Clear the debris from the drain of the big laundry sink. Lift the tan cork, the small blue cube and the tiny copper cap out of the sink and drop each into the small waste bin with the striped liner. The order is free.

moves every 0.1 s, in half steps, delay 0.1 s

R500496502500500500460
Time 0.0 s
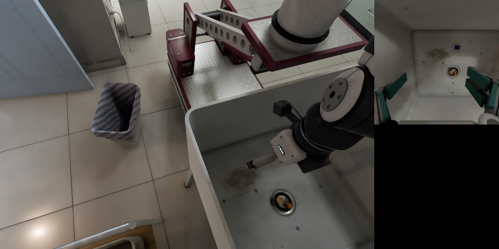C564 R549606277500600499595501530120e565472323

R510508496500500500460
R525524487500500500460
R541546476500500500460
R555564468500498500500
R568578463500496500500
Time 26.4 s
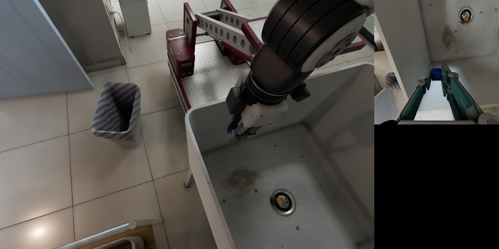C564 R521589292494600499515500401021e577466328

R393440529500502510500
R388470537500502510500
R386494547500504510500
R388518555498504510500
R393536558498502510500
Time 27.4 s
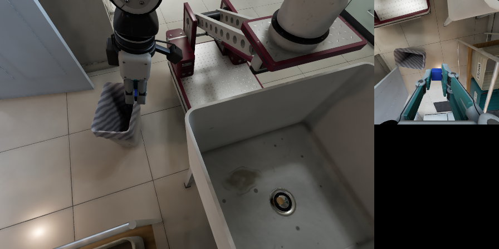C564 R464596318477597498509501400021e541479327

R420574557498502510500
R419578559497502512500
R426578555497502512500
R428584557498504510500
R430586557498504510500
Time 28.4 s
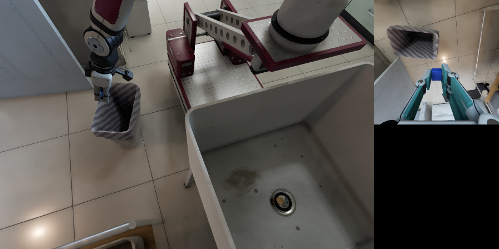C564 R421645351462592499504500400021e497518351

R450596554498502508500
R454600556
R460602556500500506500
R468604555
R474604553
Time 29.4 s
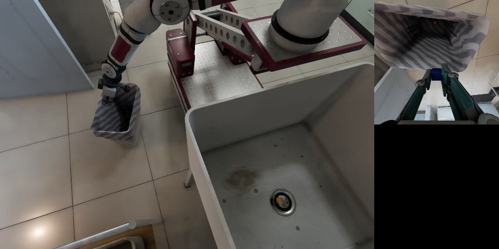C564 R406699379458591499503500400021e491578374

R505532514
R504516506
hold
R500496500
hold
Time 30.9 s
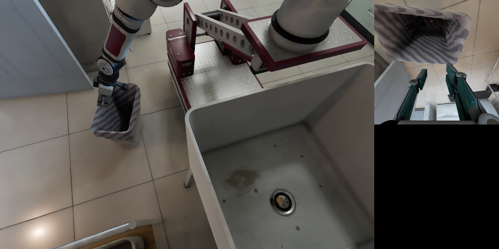C564 R408675367457590499503500400043e487550366

R539384440500500498500
R547388442500500496500
R553388442500500494500
R558396446500500492500e549400428
R565396443500500492500e561400425
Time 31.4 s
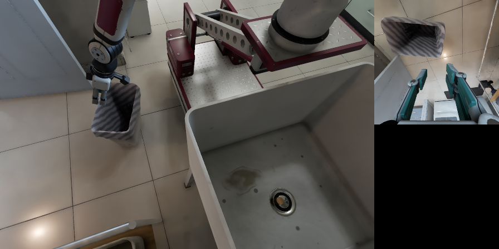C564 R421645351460591498504500400043e496517352

R568398443500500492500
R572400447500500490500
R576402447500500490500
R578404445502500490500
R578408447502502490500
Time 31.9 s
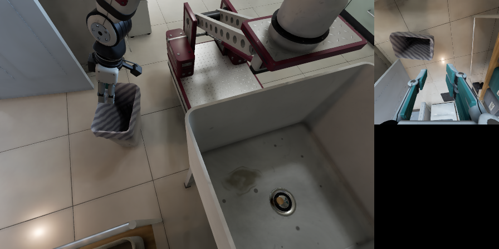C564 R443617334467594499505500400043e517494335

R584406444500500490500
R586410446500500490500
R586414448502500490500
R590418446502500490500
R594420444501500488500
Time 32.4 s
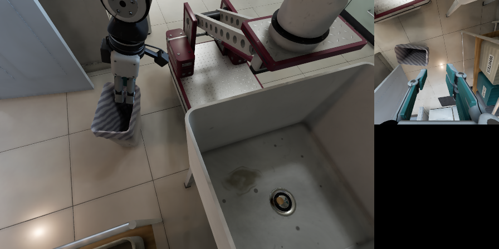C564 R465596320474597499505500400043e545477326

R596426444501502488500
R599432442502500490500
R605444438502500490500
R611456437500500490500
R615478435501500488500
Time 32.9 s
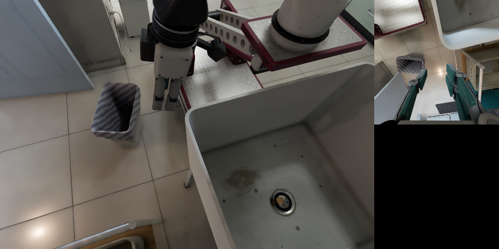C564 R493580303483599499505500400043e570468328

R615498435501500488500
R609522441502500490500
R606542444500500492500
R602560444500500492500
R594570450500500492500
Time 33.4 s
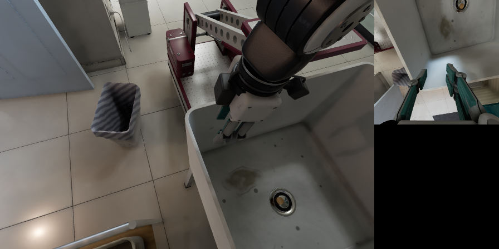C564 R523588286492600500505500400043e583469323

R590582454500500492500
R586586458498500492500
R582590461498500492500
R578590463498500494500e516554445
R576594463498500496500
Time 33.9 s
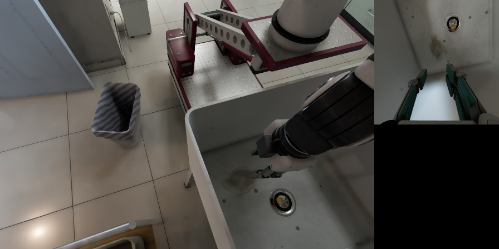C564 R549616273499600501505501400043e588482308

R576598463
R573596467498500498500
R573598467
R567594469
R559586471
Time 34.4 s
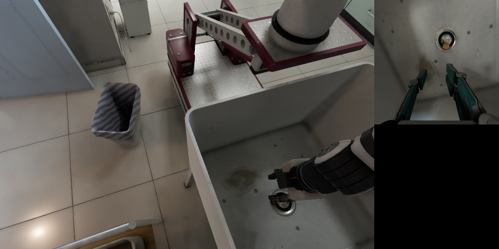C564 R569644264500600501505501400043e595502293

R551574476
R543560482
R531542487
R520528489
R510512494
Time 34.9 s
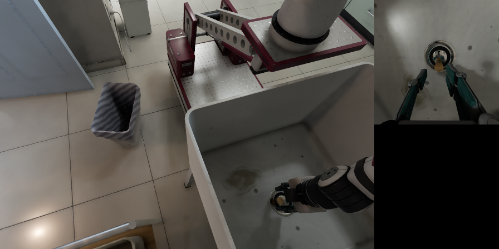C564 R578657260500600500505500400043e600516287

R504500500
hold
hold
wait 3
R498496502
hold
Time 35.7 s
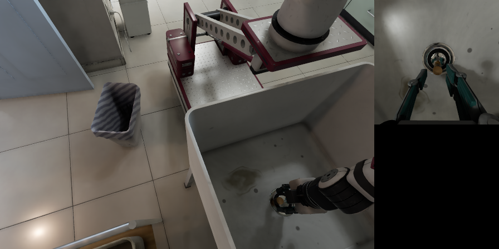C564 R578658260500600500505500400043e599516287

hold
hold
R500506500
R500516500
R500522500
R500520500
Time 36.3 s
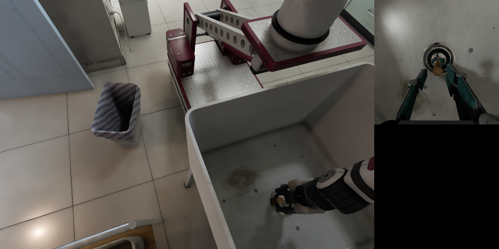C564 R578661260500600500505500400043e599519286

R500514500
R502508500
R502502500
hold
hold
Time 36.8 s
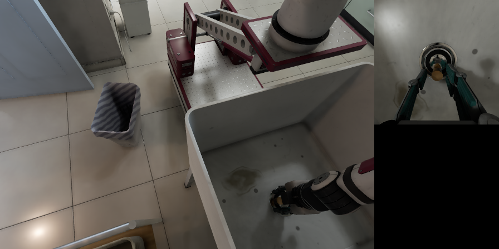C564 R578664259500600500505500400043e598521285

R500496502500500500460
R500496502500500500460
R500498502500500500460
R498498502500500500474
hold
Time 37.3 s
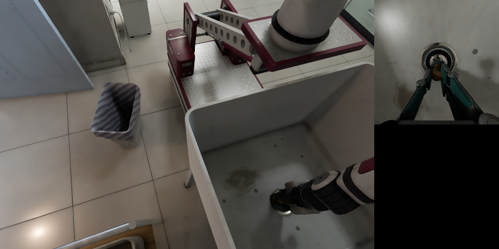C564 R578664259500600500505500400019e598521285

hold
R500494500
R500476500
R500458500
R500450502
R500456502
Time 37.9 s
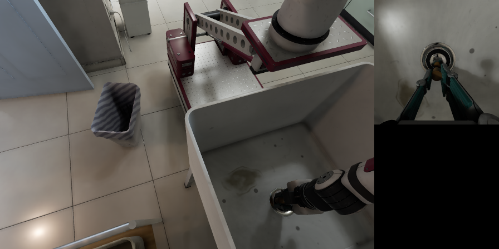C564 R578659259500600500505500400019e599515287

R500472502
hold
hold
hold
R486478507
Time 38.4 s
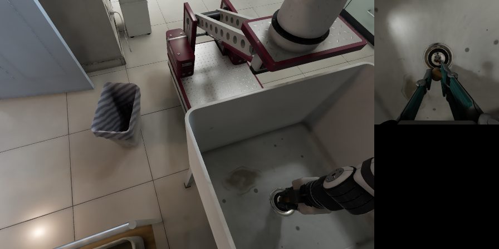C564 R578654259500600500505500400019e601513289

R471454515
R455432522
R443418528
R435406533
R430402535
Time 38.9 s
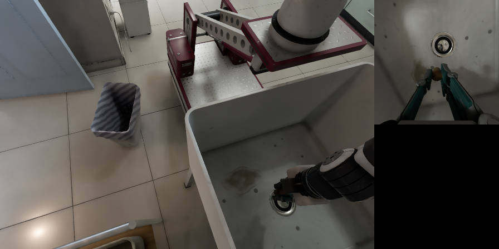C564 R565636266500600500505500400019e593497296

R428402537
R428404537e486440547
R426404539502500502500
R424408539502500504500
R422410541500500506500
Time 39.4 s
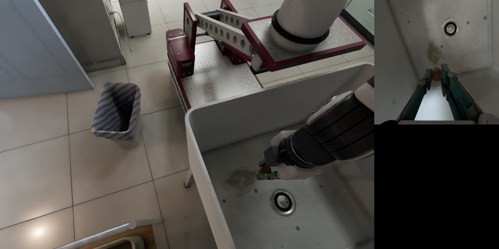C564 R545610276499600500505500400019e588480310

R420410543500500506500
R418414545502500506500
R416422546502500506500
R410428550500500508500
R408436552500500508500
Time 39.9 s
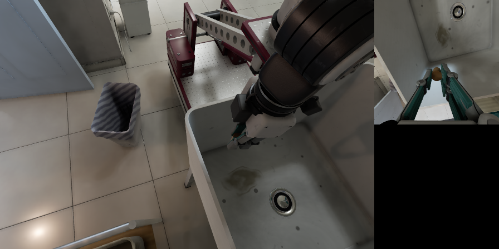C564 R521588288493600499505499400019e581469324

R402446556502500508500
R397460560500500510500
R397480562500500510500
R395498564500500510500
R395520564500502510500
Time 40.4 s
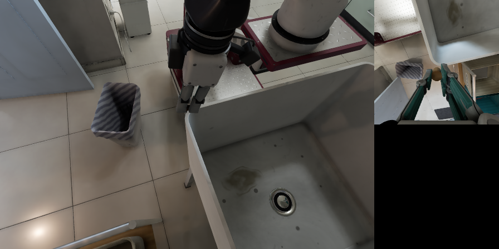C564 R493580305485599499505500400019e569467329

R399534562500502510500
R401548560500500510500
R406558556500500510500
R412564554497500512500
R416568552497500512500
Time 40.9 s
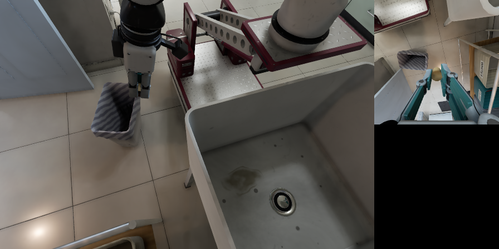C564 R466594320476597499504500400019e546477327

R418574553500500510500
R420578551500500510500
R422580549498500510500
R424580549498500510500
R426582549498500510500
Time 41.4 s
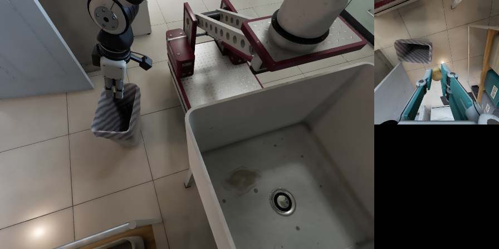C564 R444616335469595499504501400019e520492333

R428586549498500510500
R432586547498500510500
R434588549498500508500
R438588549498500508500
R440590549500500508500
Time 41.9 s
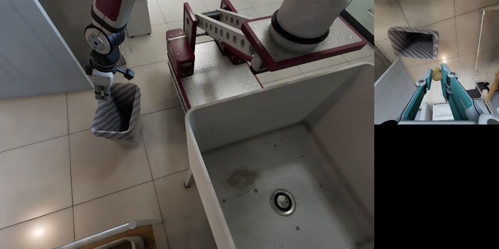C564 R424641349462593499504500400019e499513348

R442594550500500508500
R448596550498500506500
R454600554498500506500
R458600552
R466604553
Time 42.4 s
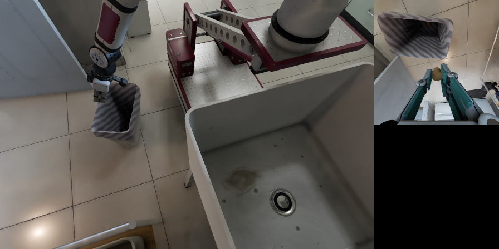C564 R410668364458591499504500400019e488543362

R476604553
R486600549
R492596544
R498582536
R505564528
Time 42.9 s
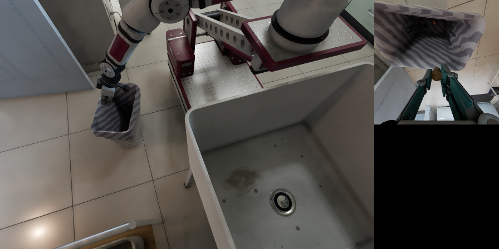C564 R406697378458591499504500400019e490574373

R505548520
R505532514
R504514506
hold
hold
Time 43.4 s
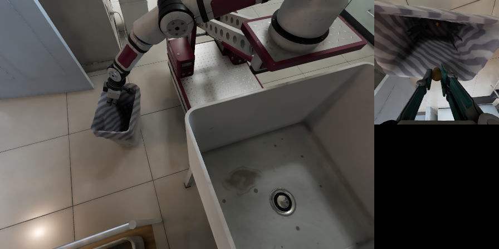C564 R407703381458591498504500400019e492584376

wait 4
R502496500
hold
hold
R500496500500502500540
R500492500500502500540
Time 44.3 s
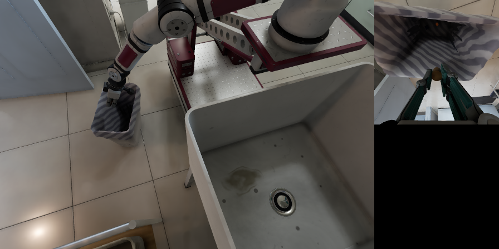C564 R407703380458591499503500400024e492584375

R504478500500500500540
R506460500500498498540e484448495
R508440500500500492540e483430483
R512424501501500484540e485418475
R514420501499500478522e489428472
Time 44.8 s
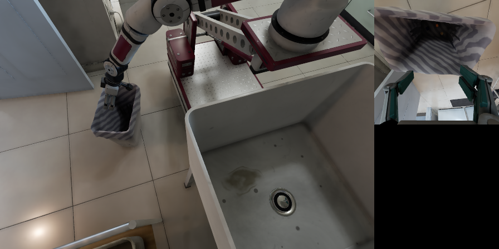C564 R408692380463593499504500400115e488569373

R512422503501500476500
R510434500501500480500
R510442500501500484500
R510458502500500490500
R504470502500500494500
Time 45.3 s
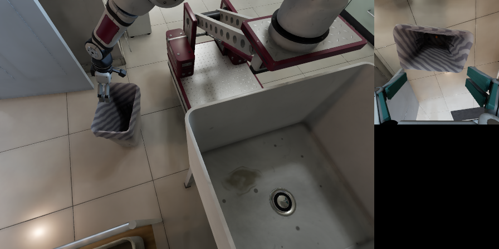C564 R411675380478597499504500400120e487555367

R502484500
R502494500
hold
hold
hold
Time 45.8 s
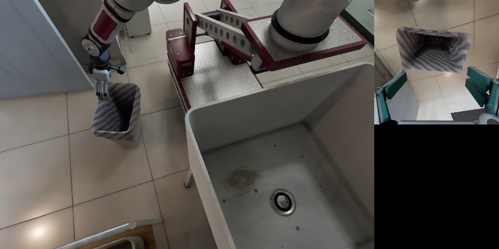C564 R411674380479598499504500400120e487554367

hold
hold
hold
hold
hold
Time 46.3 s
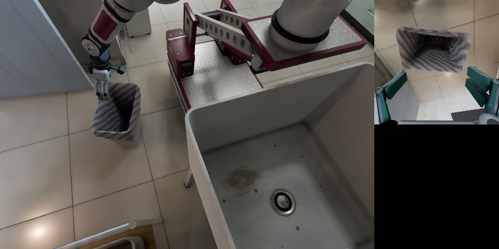C564 R411674380479598499504500400120e487554367

done
